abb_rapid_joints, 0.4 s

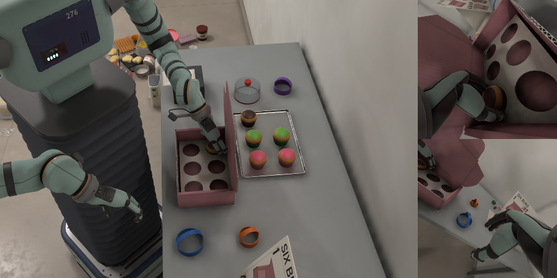R joints 53 64 -68 119 59 -53 56, 435 -149 1011, 6 5 -100, 80 60 7, 55, tips 13 5 105, 18 73 106, 3 73 106. L joints -9 24 -20 117 19 -77 35, 352 246 858, 5 24 -97, -98 20 0, 51, tips 12 -5 105, 17 -68 105, 3 -69 105. Torso joints 377. Base. Camera 969 -377 1880, -48 46 -75, 71 71 -2
T_ROB_R: MoveAbsJ [52.8,64.4,-68.1,119.4,58.6,-52.9,56.1], vmax, fine, tool0;
T_ROB_R: g_MoveTo 55.2;
T_ROB_R: Set_thumb [12.6,5.3,105.0];
T_ROB_R: Set_index [17.7,73.0,105.6];
T_ROB_R: Set_middle [3.5,73.3,105.8];
T_ROB_L: MoveAbsJ [-8.9,23.7,-20.5,117.0,18.7,-77.1,34.7], vmax, fine, tool0;
T_ROB_L: g_MoveTo 51.3;
T_ROB_L: Set_thumb [12.3,-4.6,104.7];
T_ROB_L: Set_index [17.0,-68.2,105.0];
T_ROB_L: Set_middle [3.3,-68.7,105.5];
Set_torso [377.3];
Set_base [0.0,0.0,0.0];

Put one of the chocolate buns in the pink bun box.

T_ROB_R: g_MoveTo 55.3;
T_ROB_R: Set_thumb [12.7,5.1,105.0];
T_ROB_R: Set_index [17.7,73.2,105.6];
T_ROB_R: Set_middle [3.5,73.5,105.9];
T_ROB_L: MoveAbsJ [-8.8,23.6,-20.5,116.9,18.8,-77.2,34.7], vmax, fine, tool0;
T_ROB_L: g_MoveTo 61.5;
T_ROB_L: Set_thumb [12.3,-3.3,104.7];
T_ROB_L: Set_index [17.8,-77.2,105.1];
T_ROB_L: Set_middle [3.3,-75.8,105.4];
Set_base [0.0,0.1,0.0];
